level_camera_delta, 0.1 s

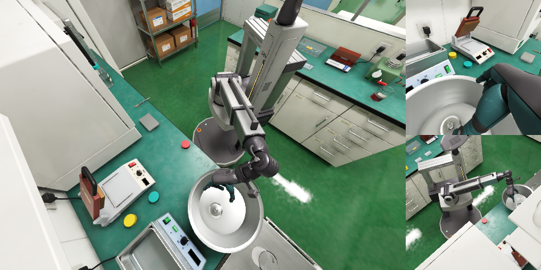R 60 613 71, -15 86 -49, -93 5 37, 64, tips 14 -10 122, 15 103 119, 6 36 87, -9 32 78, -18 33 70. Camera 1646, 0 87 49, 100 0 0

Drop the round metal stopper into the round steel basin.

done
